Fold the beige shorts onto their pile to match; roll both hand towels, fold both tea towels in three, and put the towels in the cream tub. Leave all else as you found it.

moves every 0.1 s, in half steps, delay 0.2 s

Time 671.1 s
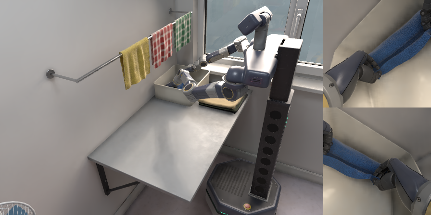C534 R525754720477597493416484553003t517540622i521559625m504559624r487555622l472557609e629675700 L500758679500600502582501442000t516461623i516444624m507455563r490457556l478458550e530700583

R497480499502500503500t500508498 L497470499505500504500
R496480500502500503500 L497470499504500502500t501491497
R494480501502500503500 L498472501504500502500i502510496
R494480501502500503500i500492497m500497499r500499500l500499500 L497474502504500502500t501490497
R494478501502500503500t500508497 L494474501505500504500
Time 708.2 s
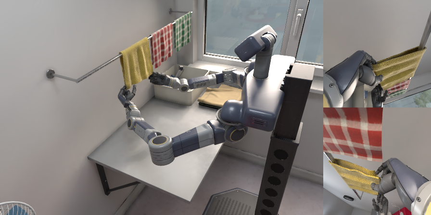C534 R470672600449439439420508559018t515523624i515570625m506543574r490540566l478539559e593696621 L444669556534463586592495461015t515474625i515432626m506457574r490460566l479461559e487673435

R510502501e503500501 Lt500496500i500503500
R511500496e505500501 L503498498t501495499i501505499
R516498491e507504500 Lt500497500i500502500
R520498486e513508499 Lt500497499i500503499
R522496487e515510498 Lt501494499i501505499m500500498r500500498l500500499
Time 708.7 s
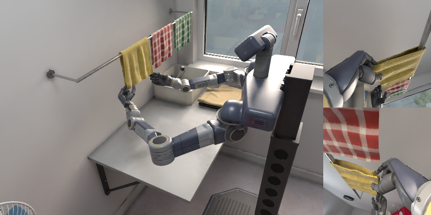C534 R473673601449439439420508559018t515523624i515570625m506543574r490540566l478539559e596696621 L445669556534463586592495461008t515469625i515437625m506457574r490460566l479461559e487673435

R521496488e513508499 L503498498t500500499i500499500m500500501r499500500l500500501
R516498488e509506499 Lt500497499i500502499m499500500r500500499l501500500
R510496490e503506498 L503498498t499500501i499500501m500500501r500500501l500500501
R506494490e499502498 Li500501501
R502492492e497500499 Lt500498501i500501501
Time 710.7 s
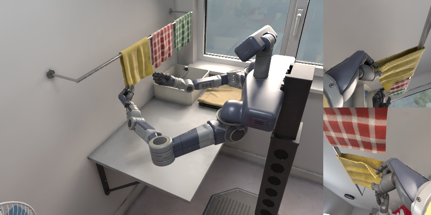C534 R477670594449439439420508559018t515523624i515570625m506543574r490540566l478539559e600699621 L445668555534463586592495461000t515462625i517447626m507457570r490460562l479461556e487673435

Lm500500497l500500498
Lm500500497r500499497l500499498
Lm500500497
Lm500499498l500499499
Lr499499499l500499499
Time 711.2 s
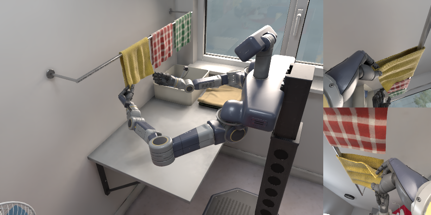C534 R477670594449439439420508559018t515523624i515570625m506543574r490540566l478539559e600699621 L445668555534463586592495461000t516462626i518447626m507456565r491460558l479460553e487673435

Lm500499499
Lr499499499l500499499
Lr500498499
hold
hold
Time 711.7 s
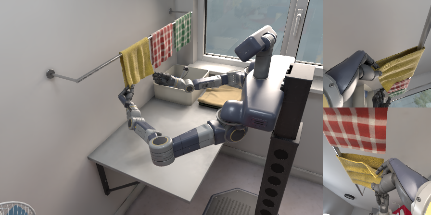C534 R477670594449439439420508559018t515523624i515570625m506543574r490540566l478539559e600699621 L445668555534463586592495461000t516462626i518447626m507455563r490458556l478459551e487673435

hold
hold
hold
R496498505
R490498510
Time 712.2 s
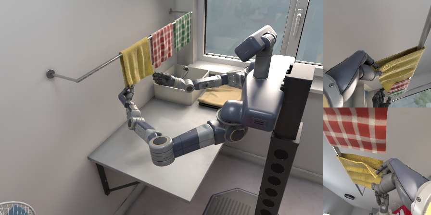C534 R477670594449439439420508559018t515523624i515570625m506543574r490540566l478539559e600699621 L445668555534463586592495461000t516462626i518447626m507455563r490457556l478458551e487673435

R486500512
R488500511
R489500509
R489498509
R489498509
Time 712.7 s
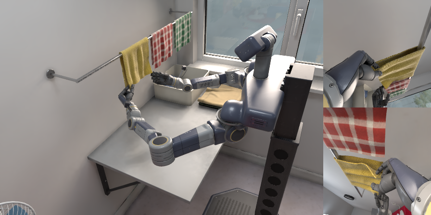C534 R474670597449439439420508559018t515523624i515570625m506543574r490540566l478539559e597697621 L445668555534463586592495461000t516462626i518447626m507455563r490457556l478458551e487673435

R490498506
R489498504
R490498506
R491498505
R491500505
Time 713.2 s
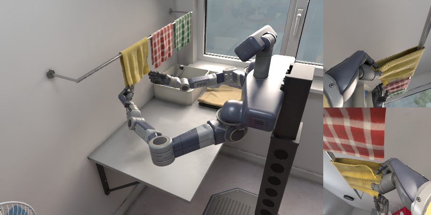C534 R470670599449439439420508559018t515523624i515570625m506543574r490540566l478539559e593695621 L445668555534463586592495461000t516462626i518447626m507455563r490457556l478458551e487673434

hold
R500498500
hold
hold
hold
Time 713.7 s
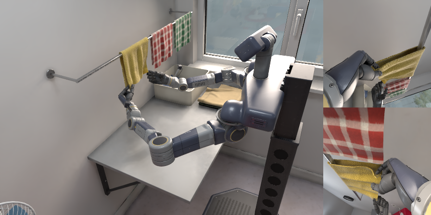C534 R468670600449439439420508559018t515523624i515570625m506543574r490540566l478539559e591694621 L445668555534463586592495461000t516462626i518447626m507455563r490457556l478458551e487673434

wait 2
R507512505
R512524509
R515526510
R515522510
R513514511
R511506512
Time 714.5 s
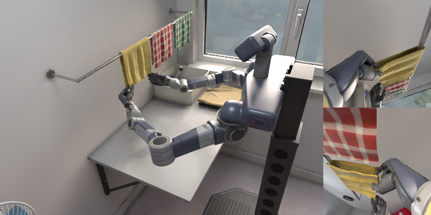C534 R470675602449439439420508559018t515523624i515570625m506543574r490540566l478539559e593695621 L445668555534463586592495461000t516462626i518447626m507455563r490457556l478458551e487673434

R511500515
R511496515e503486505
R510492513e503486505
R508490509e502490503
R505486504e499492503
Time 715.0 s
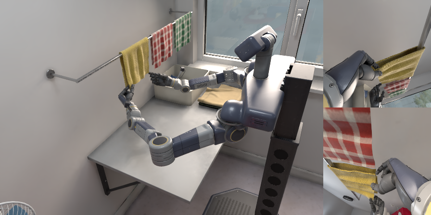C534 R473676606449439439420508559018t515523624i515570625m506543574r490540566l478539559e595694622 L445668555534463586592495461000t516462626i518447626m507455563r490457556l478458551e487673434

R502484499e497492502
R500480496e498494501
R500478496e496496500
R500486496e496496500
R501494497e496496500
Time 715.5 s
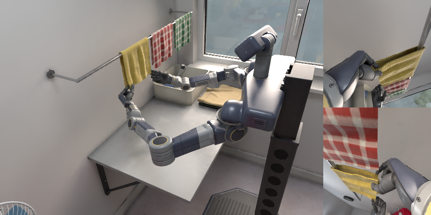C534 R473673607449439439420508559018t515523624i515570625m506543574r490540566l478539559e596692623 L445668555534463586592495461000t516462626i518447626m507455563r490457556l478458551e487673434

Re496498500
hold
R503498498
hold
hold
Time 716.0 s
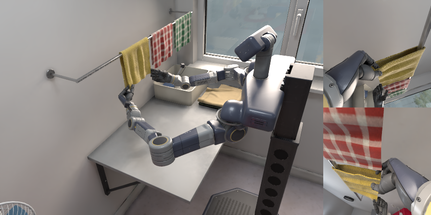C534 R473671607449439439420508559018t515523624i515570625m506543574r490540566l478539559e596692623 L445668555534463586592495461000t516462626i518447626m507455563r490457556l478458551e487673434

hold
hold
hold
hold
hold
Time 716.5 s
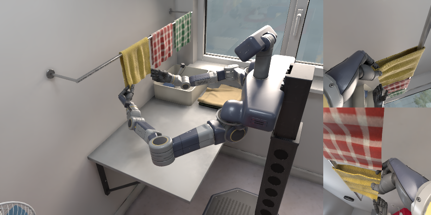C534 R473671607449439439420508559018t515523624i515570625m506543574r490540566l478539559e596692623 L445668555534463586592495461000t516462626i518447626m507455563r490457556l478458551e487673434

hold
hold
hold
hold
hold
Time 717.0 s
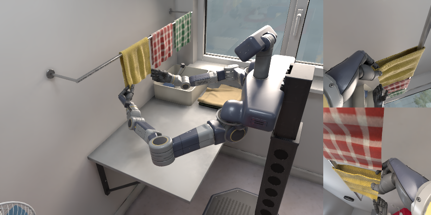C534 R473671607449439439420508559018t515523624i515570625m506543574r490540566l478539559e596692623 L445668555534463586592495461000t516462626i518447626m507455563r490457556l478458551e487673434

hold
hold
hold
hold
hold
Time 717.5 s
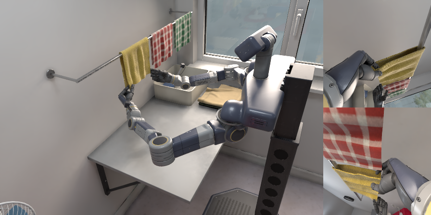C534 R473671607449439439420508559018t515523624i515570625m506543574r490540566l478539559e596692623 L445668555534463586592495461000t516462626i518447626m507455563r490457556l478458551e487673434

hold
hold
R498498489
R496496481
R497496479
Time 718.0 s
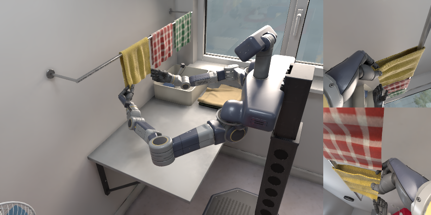C534 R473671607449439439420508559018t515523624i515570625m506543574r490540566l478539559e596692623 L445668555534463586592495461000t516462626i518447626m507455563r490457556l478458551e487673434

R496498481
R495498484
R496498489
R494498494
R493498500
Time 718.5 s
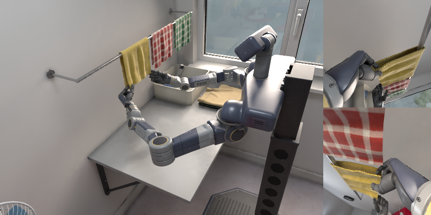C534 R471671602449439439420508559018t515523624i515570625m506543574r490540566l478539559e594694622 L445668555534463586592495461000t516462626i518447626m507455563r490457556l478458551e487673434

R492498502
R491498501
R492498498
R493498495
R493498492
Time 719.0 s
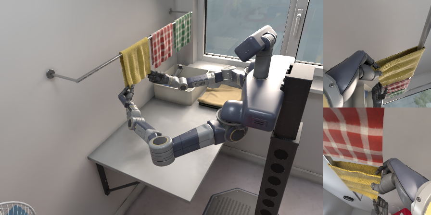C534 R468671602449439439420508559018t515523624i515570625m506543574r490540566l478539559e592694621 L445668555534463586592495461000t516462626i518447626m507455563r490457556l478458551e487673434

R494500490
R498500492
hold
hold
hold
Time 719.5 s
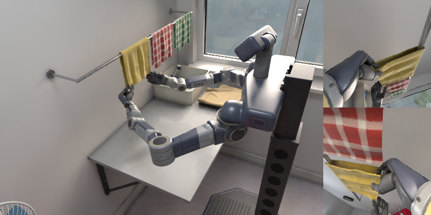C534 R466671600449439439420508559018t515523624i515570625m506543574r490540566l478539559e590694620 L445668555534463586592495461000t516462626i518447626m507455563r490457556l478458551e487673434

R502498499
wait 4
R503498498t501502500i500499500
Rt500507499i500495499m500500499r500500499l500500499
Rt500502500i500499500m500501500r500501500l501500500
Rt500505499i500496499m500500499r500500499l501500499
Rt500498501i499501501m500500501r500500501l500500501
R503498498t500502500i500498500m500500499r500500499l500500499
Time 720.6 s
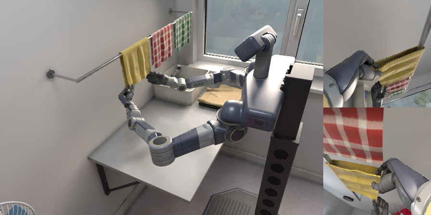C534 R467671600449439439420508559013t515528624i516567625m506543574r490540566l478539559e590694620 L445668555534463586592495461000t516462626i518447626m507455563r490457556l478458551e487673434

Rt500499501i500501501m500500501r500500501l500500501
Rt500503500i500497500r499500500
Rt500501500i500498500r500500501
Rt500503499i500496499
Rt500501500i500498500
R503498498t500502500i500498500r500500499
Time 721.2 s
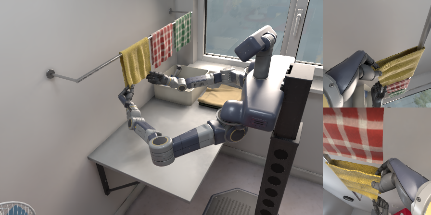C534 R467671600449439439420508559010t515530624i516565625m506543574r490540566l479539560e590695620 L445668555534463586592495461000t516462626i518447626m507455563r490457556l478458551e487673434

Rt500506499i500494499m500500498r500500498l500500498
Rt500501500i500499500m500501500r500500499l501500500
Rt500501500i500498500
R503500498t500498501i500501501m500500501r500500501l500500501
Rt500501500i500498500
Rt500501500i500499500
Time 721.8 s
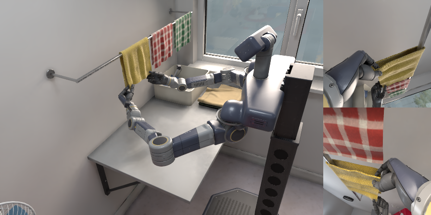C534 R467671600449439439420508559005t515533624i516562625m506544574r490540565l479539559e590695620 L445668555534463586592495461000t516462626i518447626m507455563r490457556l478458551e487673434

Rt500503499i500496499
Rt500501500i500499500
Rt500502500i500498500
Rt500505499i501495499m500500498r500500498l501500498
Rt500500501i500499500m499500500r500500501l501500500
Rt500501500i500499500m500500501r500500501
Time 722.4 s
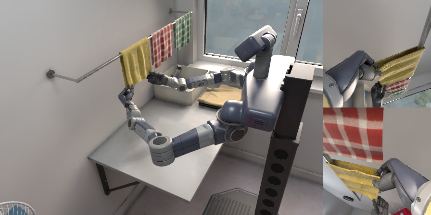C534 R467671600449439439420508559001t515535624i516559625m506543574r490540566l478539560e590695620 L445668555534463586592495461000t516462626i518447626m507455563r490457556l478458551e487673434

Rt500504499i500496499m500500499r500500499l500500499
Rt500499500i500501500m500500501r499500500l499500500
Rt500500501i500500501
R503498498t500502500i500499500m500500501r500500501l500500501
Rt501507498i501493498m500500497r501501498l501500498
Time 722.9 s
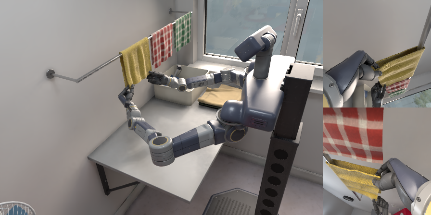C534 R467671600449439439420508559000t515537624i516556625m506543574r490540565l478539559e590695620 L445668555534463586592495461000t516462626i518447626m507455563r490457556l478458551e487673434

Rt501511496i502490496r501500497
Rm500500497r500500497l501501497
Ri502490497m500500497r500500497l501501497
Rt500510497m500500497r500500497
Rm500500497r500500497l500500498
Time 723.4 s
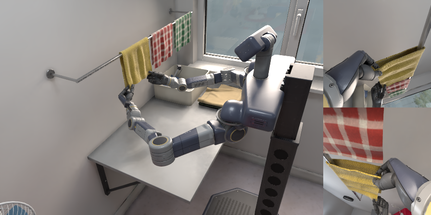C534 R467671600449439439420508559000t516539624i517555625m506544571r490540563l479540557e590695620 L445668555534463586592495461000t516462626i518447626m507455563r490457556l478458551e487673434

Ri501490496m500500497r500500497l500500498
Rt501510497m500500497l500500498
Rm500500497r500501497l500501498
Rm500500497l500501498
hold
Rm500501498r499501499l500501499
hold
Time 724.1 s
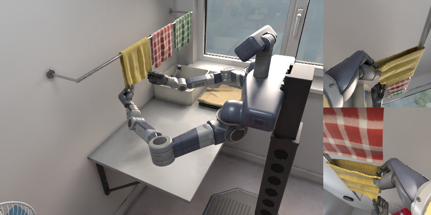C534 R467671600449439439420508559000t514539624i517554625m506544565r491541557l479541552e590695620 L445668555534463586592495461000t516462626i518447626m507455563r490457556l478458551e487673434

Rr499501499
Rr500502499
hold
hold
hold
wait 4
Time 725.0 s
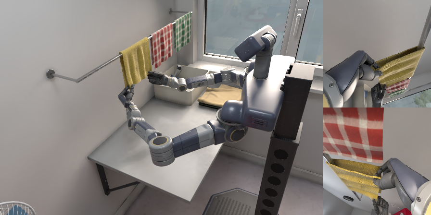C534 R467671600449439439420508559000t514539624i517554625m506545563r490543556l478542551e590695620 L445668555534463586592495461000t516462626i518447626m507455563r490457556l478458551e487673434

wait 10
R517498493503500501500e508498502 L512498493501502502500e501494497
R530498485506500503500e519500505 L520498486500502504500e504494491
R536496482507500505500 L523498484500502507500e505498488
R534496483508500502500 L525498483501502509500e505498488
R529498483508498502500 L522496482501502506500e505496488
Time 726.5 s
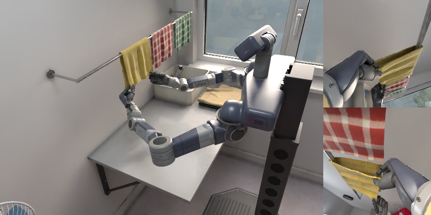C534 R470671598449440438420506559000t514540624i517554625m506545563r490543556l478542551e593695621 L447668554536463586592496460000t516462626i518447626m507455563r490457556l478458551e488672433

R529498483508498502500 L521496485501504506500e504498491
R530496485507500505500 L521496485500504507500
R529496486509500504500 L523498484500502507500
R527494487520496502500 L523496484499504514500
R527492487529496502500 L523492484496506521500
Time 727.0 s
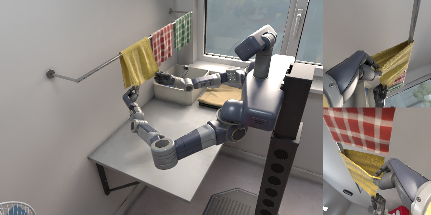C534 R478670594451444433420500559000t514540624i517554625m506545563r490543556l478542551e600696622 L453668550540466585591502458000t516462626i518447626m507455563r490457556l478458551e490671428

R527490487532496503500 L521494485495506524500
R527490487532496503500 L521494485495506524500
R525488488533496502500 L521492485493506525500
R525488488533496502500 L523490484493508525500
R525486488533494502500 L523490484494508522500
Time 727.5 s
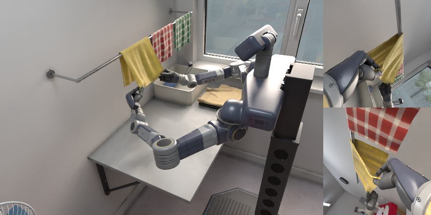C534 R486669590454461420418484555000t514540624i517554625m506545563r490543556l478542551e606686625 L459667546549477584587517454000t516462626i518447626m507455563r490457556l478458551e491667425

R523486489533494502500 L521490485494506522500t500483494
R522484487532496503500 L521490485495506524500
R522482487532496503500 L524490486495506524500
R521482488533496502500 L524490486495506524500
R519484489531496501500 L522488487496506521500
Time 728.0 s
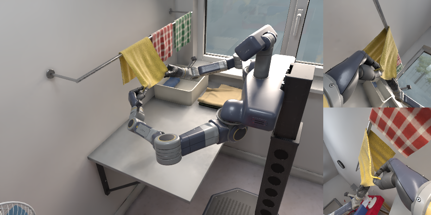C534 R492667586458487410416467543000t514539624i517554625m506545563r490543556l478542551e610672627 L465665542558494582578533447000t516462626i518447626m507455563r490457556l478458551e493660423

R512490493517498502500 L513492490496504514500
R505496497
R502498499500500500500
hold
hold
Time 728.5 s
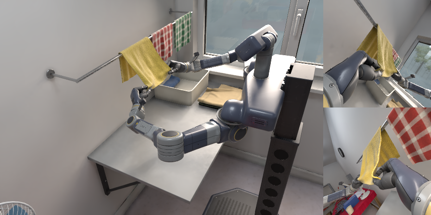C534 R496664584460506408416458534000t514539624i517554625m506545563r490543556l478542551e613662627 L469664539561506579571542443000t516462626i518447626m507455563r490457556l478458551e495655421

hold
hold
hold
hold
hold
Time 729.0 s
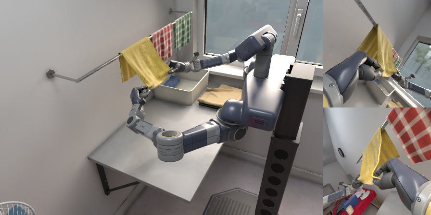C534 R496664584460506408416458534000t514539624i517554625m506545563r490543556l478542551e613661627 L469664539561506579571542443000t516462626i518447626m507455563r490457556l478458551e495655421

hold
hold
hold
hold
R503498498501500502500 L503498498501500502500
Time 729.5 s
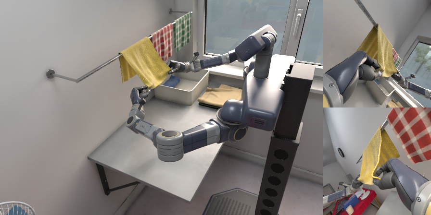C534 R496664584460506408416458534000t514539624i517554625m506545563r490543556l478542551e613661627 L469664539561506579571542443000t516462626i518447626m507455563r490457556l478458551e495655421

R510490494509500511500 L510490494507500512500
R516482488514498520500 L518482487513502522500
R520480486517498525500e503512501 L520480484513502527500
R521480485518498527500 L519480485513502527500
R521480485517498525500 L519482485513502527500
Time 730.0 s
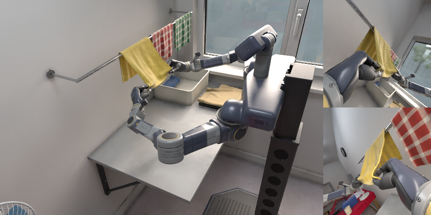C534 R497663583460508408419450531000t514539624i517554625m506545563r490543556l478542551e614663627 L471662538561507579566551445000t516462626i518447626m507455563r490457556l478458551e495657420

R520482486517498525500 L519482485513502527500
R520484486517498525500 L520484486515502526500
R519484489517498525500 L520484486515502526500
R520486486519498524500 L520484486513502527500
R520486486519498524500 L518488487513502527500
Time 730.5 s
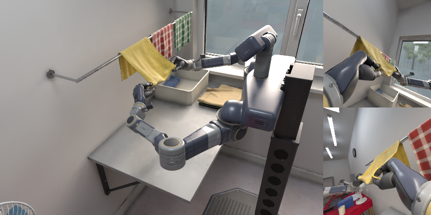C534 R502658580459513410434427519000t515539624i517554625m506545563r490543556l478542551e615667627 L476658534559513580549572452000t516462626i518447626m507455563r490457556l478458551e496661417

R520488486517498525500 L520488486513502527500
R519490489517498525500 L518490487513502527500
R519492489517498525500 L519492489513504527500
R519492489517498525500 L521492488516504528500i501514495
R520494486519498528500 L521492488517502529500e496512505
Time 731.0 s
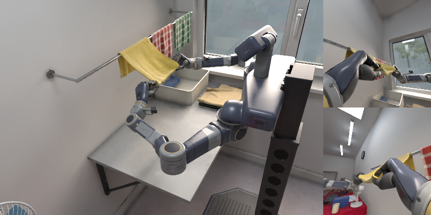C534 R507655577457518412453412505000t515539624i517554625m506545563r490543556l478542551e615671627 L480655531556518581527588461000t517462626i518447626m507455563r490457556l478458551e497665416

R520496486518498531500 L521496488518500531500e496512505
R521496488518498531500 L521496488518500531500e496516505
R522496487519500533500 L521496488518500531500e497516502
R522496487519500533500 L521496488519500533500e497512502
R521496488521500532500e496504500 L522496487519500533500
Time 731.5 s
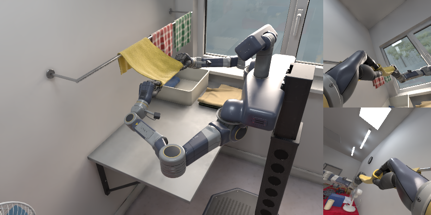C534 R512654574452521414480403488000t515539624i517554625m506545563r490543556l478542551e615675627 L485654528551521583500597476000t516462626i516447626m507455563r490457556l478458551e497669416

R521496488520500530500 L521496488519500533500
R521498488518500531500 L521498488521500532500
R519498489519498533500 L519500489520502530500
R517498490519498533500 L517498490518502531500
R514498492519500533500 L516498491519500533500
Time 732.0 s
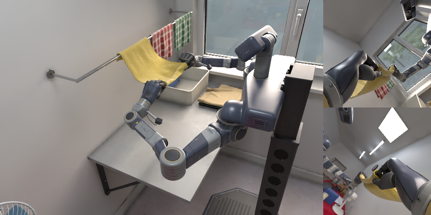C534 R517653571445520419510405470000t516539624i517554625m506545563r490543556l478542551e614678626 L490653525544520587469595494000t516462626i516447626m507455563r490457556l478458551e497672417

R514500492520500530500 L514498492519500533500
R514500492520500530500 L512498493518500531500
R512500493519500533500 L512500493518500531500e495498507
R510500494519500533500 L512502493519500533500
R510502494518500531500 L510502494519500533500
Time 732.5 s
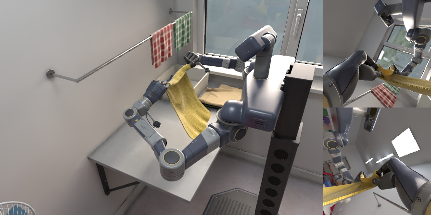C534 R521653569440517422537420453000t516539624i517554625m506545563r490543556l478542551e612680626 L494653523539517591441580510000t517462626i516447626m507455563r490457556l478458551e496675418

R510504494518498531500e494496501 L509504495518500531500
R510504494521498532500 L510504494518502531500
R508504493521500532500 L510504494519502533500
R508504493518500531500 L509504495519500533500
R509506495518500531500 L509506495518500531500
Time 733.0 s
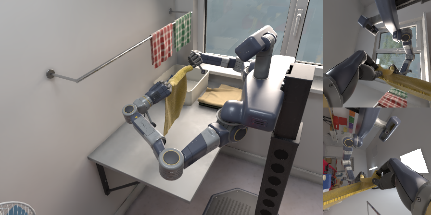C534 R523654568436512424559445441000t516539624i517554625m506545563r490543556l478542551e610680626 L496654522535512593420556523000t517462626i516447626m507455563r490457556l478458551e495676420

R509506495521500532500 L509506495518500531500e498496504
R507506496521500532500 L507506496519500533500
R505506497518500531500 L505506497519500533500
R503508498518500531500 L505508497518500531500
R503508498519500528500 L503508498517500529500
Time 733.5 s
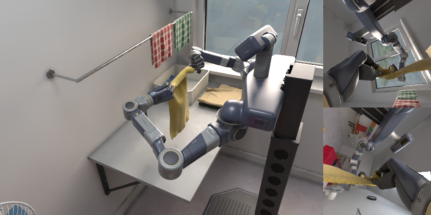C534 R524655566433505426571477434000t517539624i517554625m506545563r490543556l478542551e609681626 L497655521532505595407523530000t517462626i516447626m507455563r490457556l478458551e494676420

R503504498513500518500 L503504498511500519500
hold
hold
hold
hold
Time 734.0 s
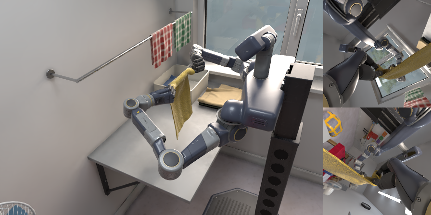C534 R524657566432500426574501432000t517539624i517554625m506545563r490543556l478542551e609681626 L498657521531500595405500531000t518462626i516447626m507455563r490457556l478458551e494677421

hold
hold
hold
hold
hold
